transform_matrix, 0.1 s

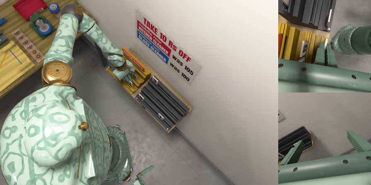R 325 -219 221, 90 32 -29, 28 -94 -18, 110. L 306 332 136, 23 -39 -89, -86 -50 0, 4. Base. Camera 250 -129 1373, 7 29 -95, 97 -23 0
right matrix: 0.331 0.277 0.902 0.325 -0.079 -0.944 0.319 -0.219 0.940 -0.177 -0.290 0.221; gripper: 0.110
left matrix: 0.451 -0.864 0.226 0.306 -0.769 -0.504 -0.392 0.332 0.453 0.003 -0.892 0.136; gripper: 0.004
base: 0.000 0.000 0.000

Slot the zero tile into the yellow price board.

right matrix: 0.331 0.277 0.902 0.326 -0.079 -0.944 0.319 -0.219 0.940 -0.177 -0.291 0.220
left matrix: 0.452 -0.863 0.226 0.299 -0.770 -0.505 -0.390 0.344 0.450 0.002 -0.893 0.109; gripper: 0.000
